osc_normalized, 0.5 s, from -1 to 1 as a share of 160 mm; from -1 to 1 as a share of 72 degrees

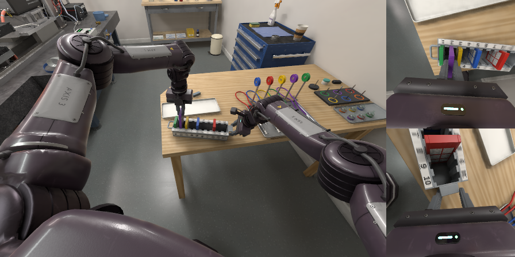R 687 72 56, 22 44 -87, 93 17 32, 43. L 605 322 144, -1 0 -100, 31 -95 0, 11. Camera 130 35 640, 61 28 -74, 42 -91 0

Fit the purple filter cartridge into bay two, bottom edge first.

[0.000, 0.000, 0.000, 0.000, 0.000, 0.000, 0.31, -0.004, -0.002, -0.028, 0.000, 0.000, 0.000, 1.00]
